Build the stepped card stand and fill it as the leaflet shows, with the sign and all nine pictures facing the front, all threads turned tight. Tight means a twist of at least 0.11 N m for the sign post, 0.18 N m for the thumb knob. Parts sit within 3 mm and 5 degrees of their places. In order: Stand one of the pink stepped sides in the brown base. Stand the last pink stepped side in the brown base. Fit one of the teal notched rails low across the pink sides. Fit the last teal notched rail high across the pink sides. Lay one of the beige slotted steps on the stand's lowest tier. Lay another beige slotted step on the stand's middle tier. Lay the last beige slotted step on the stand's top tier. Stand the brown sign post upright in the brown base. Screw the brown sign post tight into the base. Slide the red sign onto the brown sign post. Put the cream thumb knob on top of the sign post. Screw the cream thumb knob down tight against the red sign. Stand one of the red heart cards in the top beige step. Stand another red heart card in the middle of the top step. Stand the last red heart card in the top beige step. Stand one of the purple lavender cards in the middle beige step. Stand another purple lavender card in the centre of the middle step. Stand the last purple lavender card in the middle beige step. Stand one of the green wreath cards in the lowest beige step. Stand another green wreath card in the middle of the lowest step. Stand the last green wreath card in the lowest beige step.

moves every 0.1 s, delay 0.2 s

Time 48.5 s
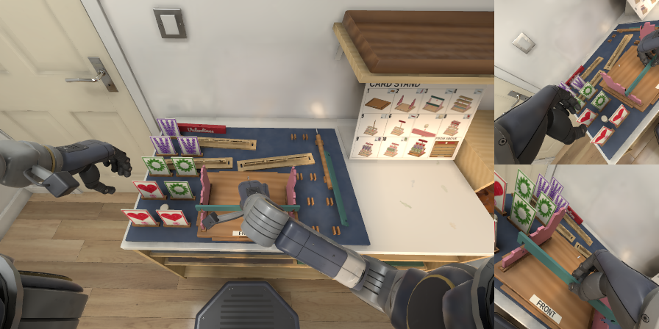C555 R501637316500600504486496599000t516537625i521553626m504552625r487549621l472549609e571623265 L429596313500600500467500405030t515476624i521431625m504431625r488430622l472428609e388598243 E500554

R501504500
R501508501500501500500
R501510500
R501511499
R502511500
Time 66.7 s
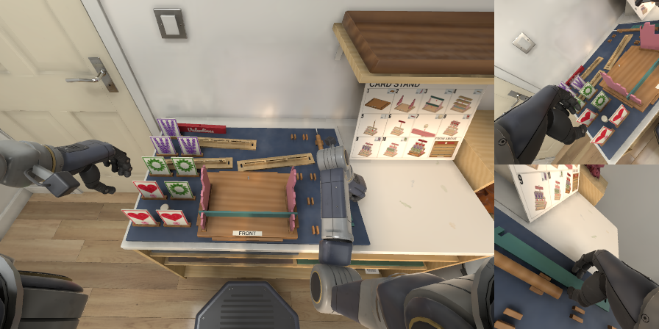C555 R584659339496600501600504498027t515529624i524573625m507567625r490541563l479539557e549626263 L429596313500600500467500405030t515476624i521431625m504431625r488430622l472428609e388598243 E500554

R500488498t500504499i500499500m500497500
R500487499t500504499i500498500m500498500
R501488499t499499501i500499501m500500501r500500503l500500503
R501488499t499499501i500497500m500497501
R501489499t499500501i500496500
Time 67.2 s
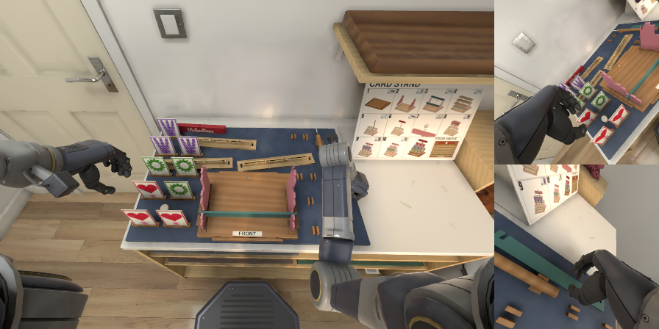C555 R583654338495600500600505498018t516534623i523570625m506563624r490541563l479539557e548626264 L429596313500600500467500405030t515476624i521431625m504431625r488430622l472428609e388598243 E500554

R501490499t500503500i500496500m500496500r500500501
R501493499t500503500i500497500m500495500
Rt500503500i500496500
R500500499t500503500i500496500m500495500
R501500499t500503500i500496500m500495500
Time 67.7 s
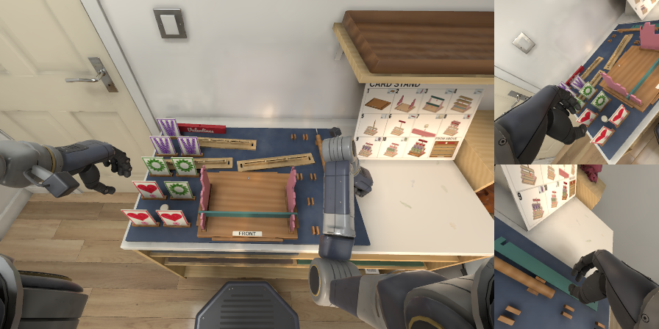C555 R584649338495600500600505498012t515535624i523565625m506559625r490540566l478539560e548625266 L429596313500600500467500405030t515476624i521431625m504431625r488430622l472428609e388598243 E500554

R500500500t500503500i500496500m500495500
R500501501t500503500i500496500m500496500
Rt500503500i500496500m500498500
R500500500t500504500i500496500
Ri500496500
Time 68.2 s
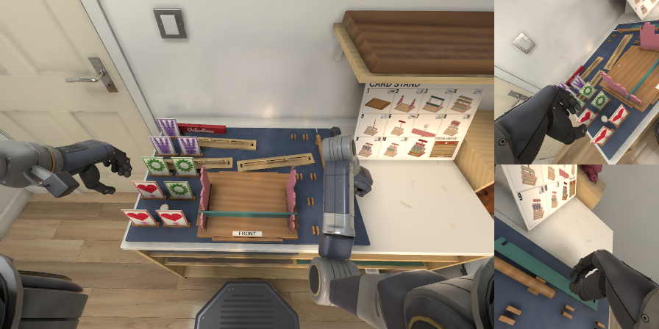C555 R583649339495600500600505498001t515539624i523559625m506551625r490540566l479539560e548625266 L429596313500600500467500405030t515476624i521431625m504431625r488430622l472428609e388598243 E500554

Ri500495500
Ri500495500
Rt501511496i499496498m499494497r500500499l500500499
Rt502520492i498494497m499490495r500500498l501500498
Rt501513495i499498498m499496497
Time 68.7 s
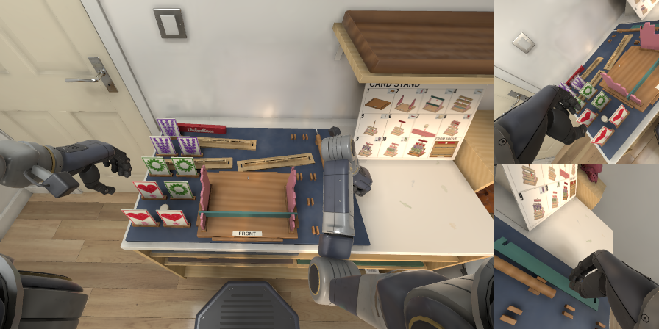C555 R583649339495600500600505498000t515541625i524552626m507551626r490540566l479539560e548625266 L429596313500600500467500405030t515476624i521431625m504431625r488430622l472428609e388598243 E500554

Rt500494500i501510501m500510500l501500500
Rt500480501i501517501m501518501r500500502l500500501
Rt499475501i500516500m500521501l500500502
Rt499480500i499514499m500516500
Rt499490500
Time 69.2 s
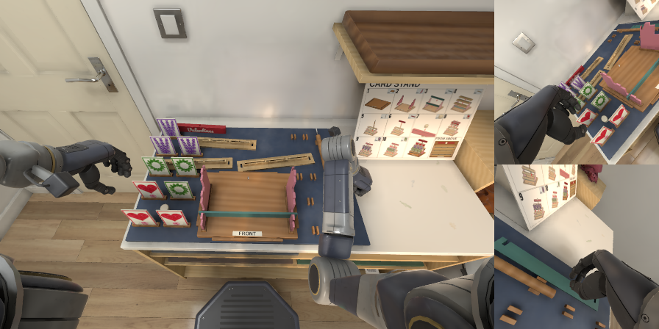C555 R583649339495600500600505498007t516538624i524562626m506559625r490540565l479539558e548625266 L429596313500600500467500405030t515476624i521431625m504431625r488430622l472428609e388598243 E500554

Rt500496500i500504500
hold
hold
hold
hold
hold
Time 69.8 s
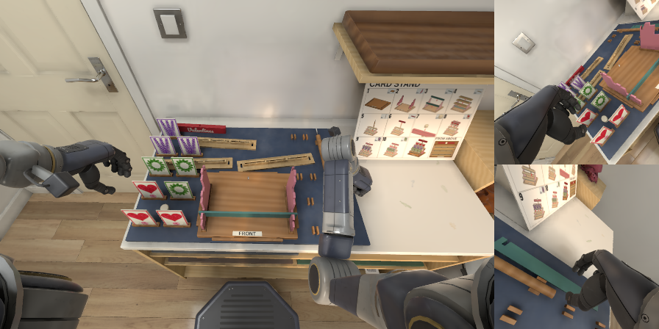C555 R583649339495600500600505498042t515518624i524575625m506575625r490540566l479539560e548625266 L429596313500600500467500405030t515476624i521431625m504431625r488430622l472428609e388598243 E500554

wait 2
R501501499
R501503499500500499500
R500505498500500498500
R500506499500500497500
R501507499500501497500
R501508499500501497500
R501510499500500498500
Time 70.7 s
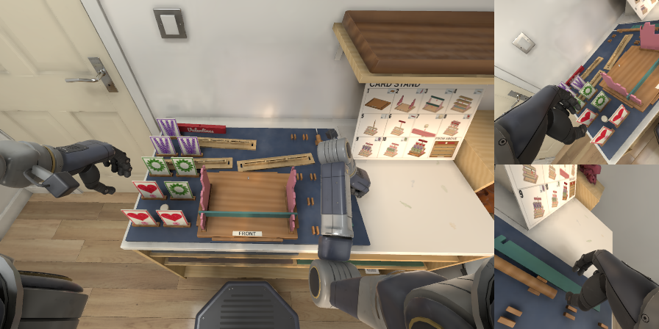C555 R583652339499600500600501498042t515518624i524575625m506575625r490540566l479539560e548625265 L429596313500600500467500405030t515476624i521431625m504431625r488430622l472428609e388598243 E500554

R500511499500500499500
R500512499
R501512499
R501510499
R501509499
